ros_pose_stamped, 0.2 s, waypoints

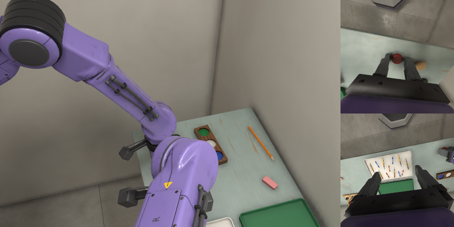R 485 -63 204, 0 0 -100, 0 100 0, 94. L 499 187 19, 0 0 -100, 0 100 0, 41. Camera 403 -309 807, 16 65 -74, 97 -25 -1
right_pose: {position: {x: 0.4850, y: -0.0631, z: 0.2038}, orientation: {x: 0.000, y: -1.000, z: 0.000, w: 0.000}}
right_gripper: {position: 0.0940}
left_pose: {position: {x: 0.4985, y: 0.1871, z: 0.0187}, orientation: {x: 0.000, y: 1.000, z: 0.000, w: 0.000}}
left_gripper: {position: 0.0408}

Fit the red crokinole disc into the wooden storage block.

right_pose: {position: {x: 0.4846, y: -0.0632, z: 0.2040}, orientation: {x: 0.000, y: -1.000, z: 0.000, w: 0.000}}
left_pose: {position: {x: 0.4986, y: 0.1864, z: 0.0173}, orientation: {x: 0.000, y: 1.000, z: 0.000, w: 0.000}}
